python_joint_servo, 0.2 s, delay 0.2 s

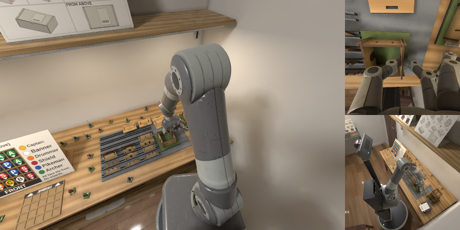R joints -24 25 -6 125 -16 36 85, 478 110 909, 3 -10 -99, 34 -93 11, 0, tips 0 -13 175, 30 108 170, 0 9 178, -30 102 174. Torso joints 780. Base. Camera 17 150 1645, 64 -5 -77, -8 -100 0
arm.servo_j([-0.423, 0.432, -0.109, 2.173, -0.285, 0.636, 1.487])
arm.gripper.move(0.000)
arm.move_thumb(0.000, -0.013, 0.175)
arm.move_index(0.030, 0.108, 0.170)
arm.move_middle(0.000, 0.009, 0.178)
arm.move_ring(-0.030, 0.102, 0.174)
torso.move(0.780)
base.move(0.000, 0.000, 0.000)

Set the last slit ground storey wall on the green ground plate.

arm.servo_j([-0.423, 0.446, -0.109, 2.174, -0.279, 0.616, 1.494])
arm.move_thumb(0.000, 0.000, 0.170)
arm.move_middle(0.000, -0.010, 0.168)
arm.move_ring(-0.030, 0.108, 0.170)
